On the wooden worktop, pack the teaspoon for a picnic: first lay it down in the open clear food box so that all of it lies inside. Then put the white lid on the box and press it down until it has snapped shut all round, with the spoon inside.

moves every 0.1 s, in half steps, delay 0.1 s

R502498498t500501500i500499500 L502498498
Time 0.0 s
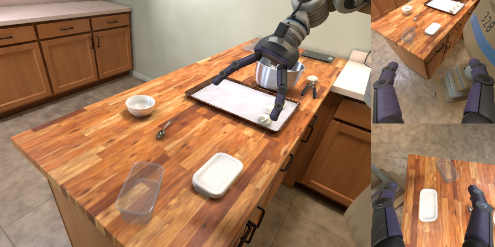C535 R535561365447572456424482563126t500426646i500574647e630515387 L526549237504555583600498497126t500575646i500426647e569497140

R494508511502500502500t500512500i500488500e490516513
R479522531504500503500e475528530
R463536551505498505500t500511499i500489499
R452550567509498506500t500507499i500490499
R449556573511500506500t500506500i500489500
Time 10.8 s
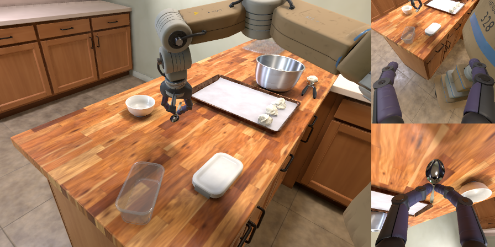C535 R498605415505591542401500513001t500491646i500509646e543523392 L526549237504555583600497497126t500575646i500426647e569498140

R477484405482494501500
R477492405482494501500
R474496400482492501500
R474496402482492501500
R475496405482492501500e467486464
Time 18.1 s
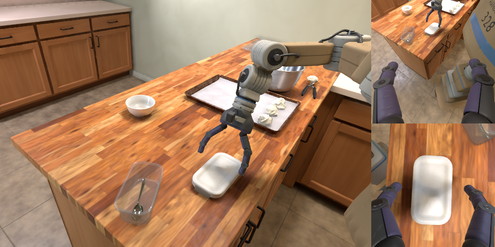C535 R532618375470587460420500560115t500434646i500566647e606545402 L526549237504555583600497497126t500575646i500426647e569498140

R504502499
hold
hold
hold
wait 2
R501496496
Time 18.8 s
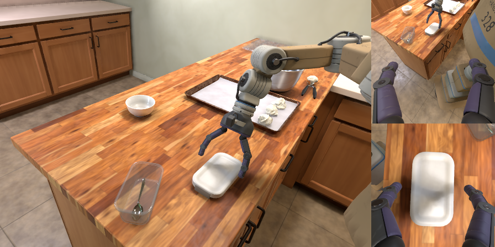C535 R533620375470587460421501561115t500434646i500566647e606545402 L526549237504555583600497497126t500575646i500426647e569498140

hold
hold
hold
R502512500
R502528502
R504534503
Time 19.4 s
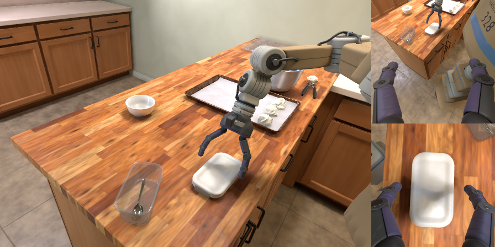C535 R532621375470587460421501561115t500434646i500566647e606545402 L526549237504555583600497497126t500575646i500426647e569498140

R504532501502500502500
R502526498
R502518498
R504508499
hold
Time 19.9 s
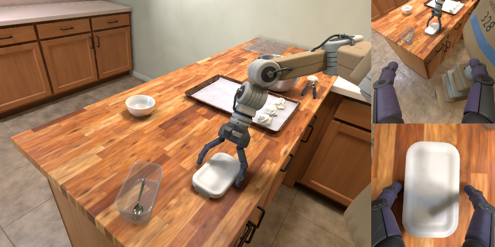C535 R532629375469587460421500561115t500434646i500566647e604546403 L526549237504555583600497497126t500575646i500426647e569498140

hold
hold
Rt500506500i500494500
Rt500512500i500488500
Ri500488500
Rt500508500i500488500
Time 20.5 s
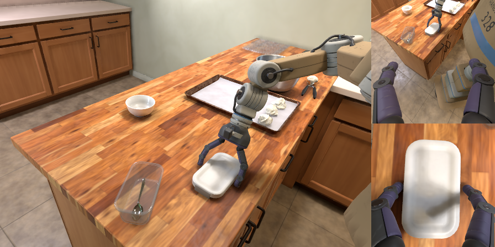C535 R532630375469587460421500561105t500439646i500561647e604546403 L526549237504555583600497497126t500575646i500426647e569498140

Rt500505500i500495500
Rt500499501i500491501
Rt500506502i500482501
Rt500513502i500472500
R502496498t500516501i500476499
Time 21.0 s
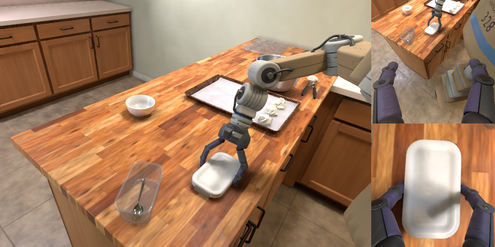C535 R532630375469586460421500561094t500442647i500553647e604546403 L526549237504555583600497497126t500575646i500426647e569498140

R500482498500498500500t500521499i500473497
R497464495
R489442494500498500500e498494502
R483428491500494502500t500517500i500471497e489494504
R472420485499490504500
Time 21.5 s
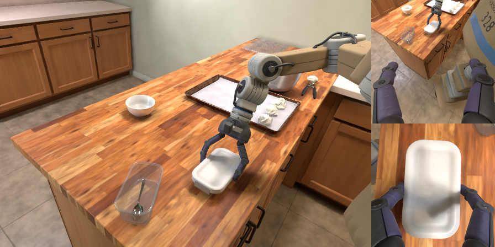C535 R532625375470587460420500560091t500444646i500552647e604545403 L526549237504555583600497497126t500575646i500426647e569498140

R459420479499488504500
R442432472499484506500
R428448468499478506500
R421466465497476508500
R415478460496476510500
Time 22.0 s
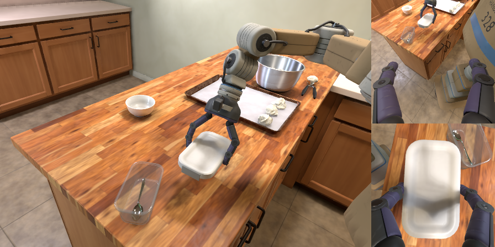C535 R518605369472585456413496549091t500444646i500552647e591540406 L526549237504555583600497497126t500575646i500426647e569498140

R415490460498476510500
R415496462498476510500
R415504462498474510500
R419510462498476510500
R432516469498482510500
